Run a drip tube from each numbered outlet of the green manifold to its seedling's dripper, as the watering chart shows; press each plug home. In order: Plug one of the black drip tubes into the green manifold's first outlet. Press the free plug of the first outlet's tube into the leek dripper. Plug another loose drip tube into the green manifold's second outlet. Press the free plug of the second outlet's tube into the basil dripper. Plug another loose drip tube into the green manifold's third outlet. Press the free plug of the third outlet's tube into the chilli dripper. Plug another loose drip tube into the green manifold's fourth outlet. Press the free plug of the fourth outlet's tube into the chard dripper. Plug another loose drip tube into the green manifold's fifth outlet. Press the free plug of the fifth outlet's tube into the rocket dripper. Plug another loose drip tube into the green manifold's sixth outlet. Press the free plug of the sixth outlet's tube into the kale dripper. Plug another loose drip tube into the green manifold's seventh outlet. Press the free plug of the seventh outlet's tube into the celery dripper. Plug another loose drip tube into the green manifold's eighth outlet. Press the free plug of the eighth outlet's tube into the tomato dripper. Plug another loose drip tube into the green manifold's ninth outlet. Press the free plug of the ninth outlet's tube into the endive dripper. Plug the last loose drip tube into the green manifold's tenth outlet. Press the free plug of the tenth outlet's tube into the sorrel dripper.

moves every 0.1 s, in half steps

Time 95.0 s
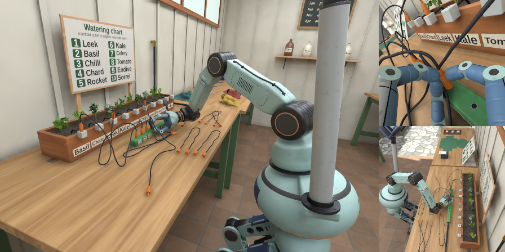C520 R458587491417512445477583551007t500488632i512506633m491496631e538509482

R498530500
R498526500
hold
hold
hold
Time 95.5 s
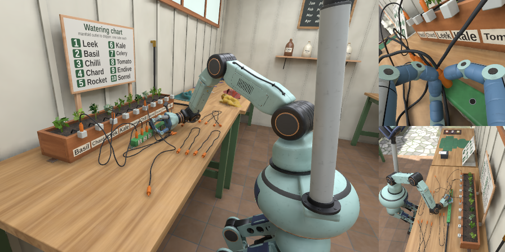C520 R458589491417512445478583551008t500487632i512505633m491494630e538511483

hold
R496512499t500511494i485494490m511502493
R498506500t500508496i489496492m507504495
R500500502t500501499i497501497m499508500
R499496504t500495501i503503500m493511502
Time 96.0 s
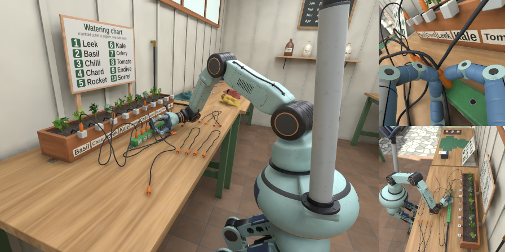C520 R458588491417512445478583551008t500488631i512506633m490496630e538510483

R502492507t500494501i504503499m492512502
R507488512t500494502i504502500m492512503
R516484517i502501500m495511503
R528478521502500500500t500499500m497509502
R545472528508502500500t500501499m499508501
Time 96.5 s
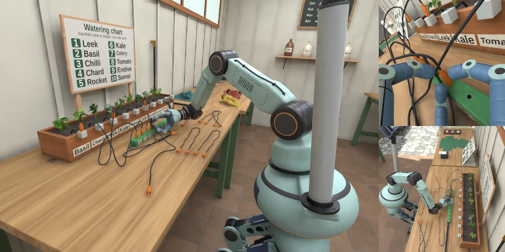C520 R462584495417513445478583552023t500481633i516509632m482510633e541507483

R560466534519504499500
R566450540539500502500t500501500m501503500
R565436537557492502500m502499500
R547436516567480503500m502495499
R526448488569470503500
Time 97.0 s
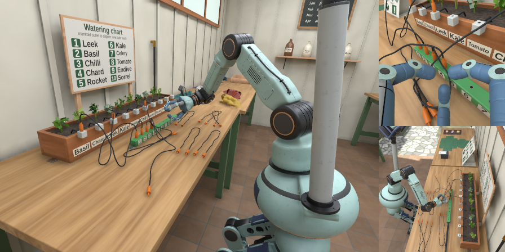C520 R477571503419532451474556579022t500482633i516509632m483513633e553489478

R511464457565460502500m501496500
R505478433562454501500m501498500
R502486418557450502500
R500490411553446503500
R498494409550442506500
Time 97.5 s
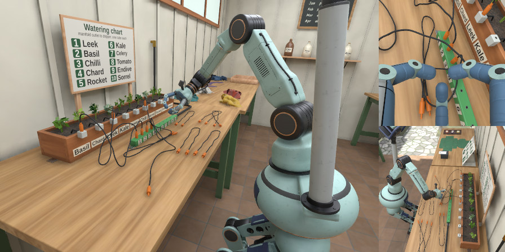C520 R479566485439559446438507578020t500482633i516509632m484509633e554474461

R497498406548440508500
R497500406543440509500
R495500406541438508500
R495502406539436510500
R497502406536436513500
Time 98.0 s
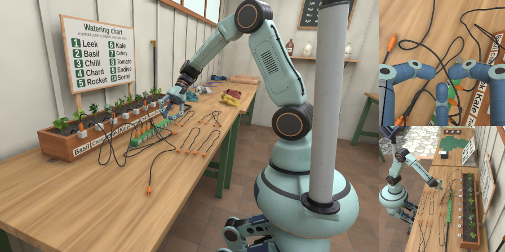C520 R479567459464577447407475527020t500482633i516509632m484509633e555467445

R496504408533434515500
R496504408531434514500
R495506408529432516500
R494506410527432517500
R495506412526432519500
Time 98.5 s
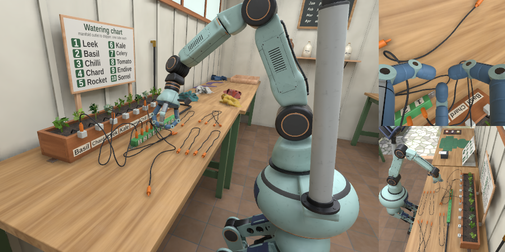C520 R478568434483588456417463459020t500482633i516509632m484509633e556464435

R497508413524432519500
R497512413522430518500
R495514414520430518500
R495516414520430518500
R497518415520430519500
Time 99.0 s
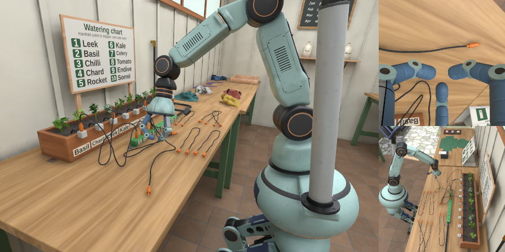C520 R478572411492594468468467411020t500482633i516509632m484509633e555463427

R496522417518430519500
R498526419516430518500
R496534418516430517500
R497542423517430515500
R498552434515436512500
